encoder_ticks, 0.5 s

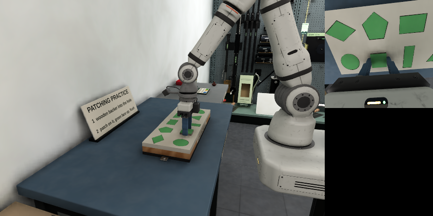R joints -9 16 131 0 33 13, 433 63 61, 0 0 -100, -7 -100 0, 44. Torso joints 572. Base. Camera 294 863 420, 27 -91 -32, -96 -28 -1
1940,2228,3540,2051,2427,2201,44,572,0,0,2048

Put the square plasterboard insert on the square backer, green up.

1940,2228,3540,2051,2426,2201,59,572,0,0,2048
